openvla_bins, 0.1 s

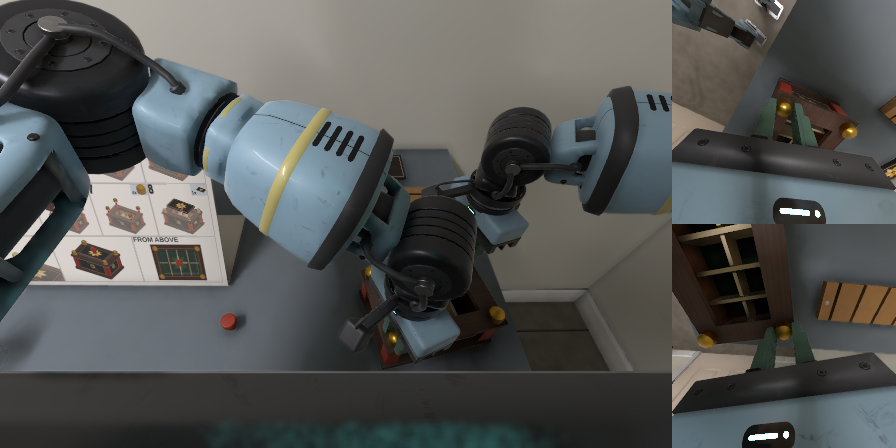R 213 44 543, 0 65 76, -32 -72 62, 23. L 84 154 450, -1 64 77, -40 -71 58, 22. Base. Head 0 50. Camera 541, 0 -64 -77

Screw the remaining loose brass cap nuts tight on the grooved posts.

128 128 128 128 142 145 45 128 128 128 128 142 145 45 128 128 128 128 128
